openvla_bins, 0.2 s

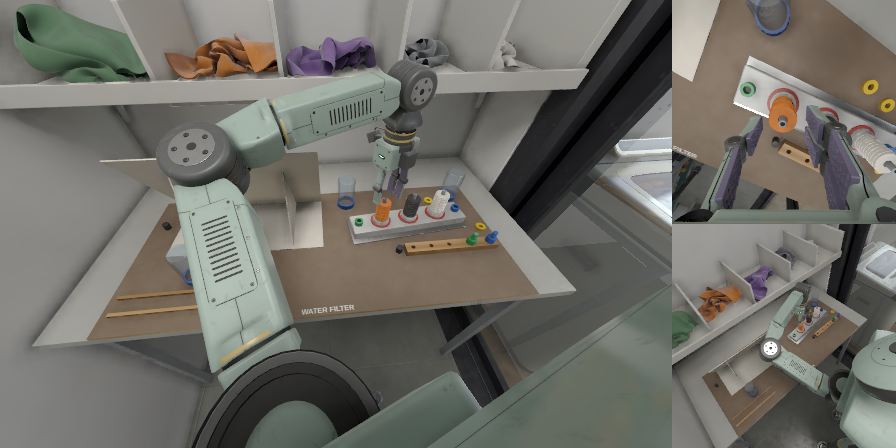R 130 -78 577, 0 68 74, 81 -43 40, 50. Base. Head -24 47. Camera 1308, 0 -68 -73

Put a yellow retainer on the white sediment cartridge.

147 108 124 140 115 122 106 128 128 128 128 128
